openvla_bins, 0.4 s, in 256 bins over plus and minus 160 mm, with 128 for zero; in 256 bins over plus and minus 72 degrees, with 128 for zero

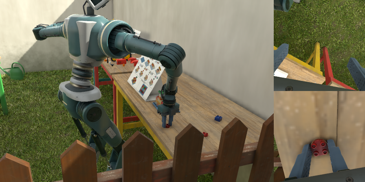R 164 182 1268, -3 92 39, 87 -17 46, 31. L -386 -308 1735, -2 93 37, -63 -30 71, 110. Base. Camera 653, 2 -93 -37

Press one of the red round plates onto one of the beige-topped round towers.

132 107 131 128 130 129 0 128 128 128 128 128 128 255 128 128 128
